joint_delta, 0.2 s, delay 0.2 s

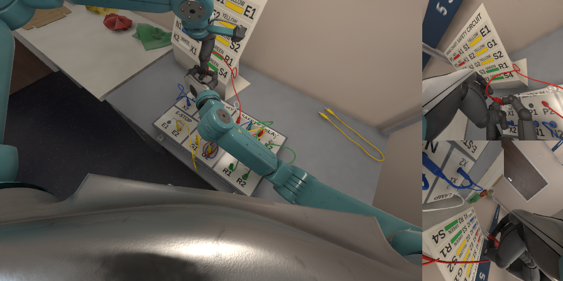R joints 34 -1 -60 107 -41 -54 -35, 523 78 1053, 97 -25 0, 25 97 1, 1, tips 18 34 106, 18 57 108, 7 44 63. L joints 113 26 -100 106 68 -82 81, 516 81 1069, -4 9 -100, -100 0 4, 11, tips 17 -29 107, 18 -66 108, 6 -43 74. Torso joints 321. Base. Camera 125 9 1355, 44 6 -90, 14 -99 0

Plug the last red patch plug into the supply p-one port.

R499501500500497502501499t501506497i501494497m500500501 L498499499501497501502496t500496500i500504500m500500499 B500500500
